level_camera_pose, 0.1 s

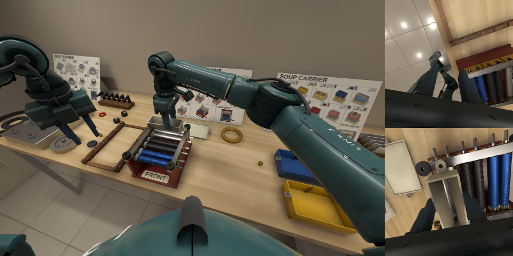R -85 319 387, 0 100 -1, -24 -1 -97, 49. L -309 267 262, 0 100 0, 73 0 69, 36. Base. Head 0 42. Camera 490, 0 67 74, 100 0 0
R479580347500600499476499403049 L423567315500600500573500569036 B500500500 E500500

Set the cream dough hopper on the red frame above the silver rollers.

R479581347501600499474499403039
